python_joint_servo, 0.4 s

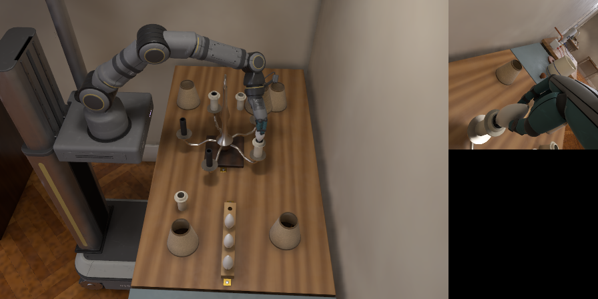R joints 3 41 18 78 127 -72 -68, 571 -25 232, 2 0 -100, 18 -98 1, 12, tips 10 22 105, 15 56 105, 5 38 58. Torso joints 591. Base. Camera 481 -927 1165, -2 65 -76, 100 4 1
arm.servo_j([0.053, 0.713, 0.316, 1.361, 2.224, -1.260, -1.179])
arm.gripper.move(0.012)
arm.move_thumb(0.010, 0.022, 0.105)
arm.move_index(0.015, 0.056, 0.105)
arm.move_middle(0.005, 0.038, 0.058)
torso.move(0.591)
base.move(0.000, 0.000, 0.000)

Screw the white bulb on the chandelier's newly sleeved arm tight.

arm.servo_j([0.053, 0.714, 0.316, 1.359, 2.224, -1.260, -1.179])
arm.gripper.move(0.019)
arm.move_thumb(0.013, 0.018, 0.105)
arm.move_index(0.012, 0.061, 0.105)
arm.move_middle(0.005, 0.038, 0.057)
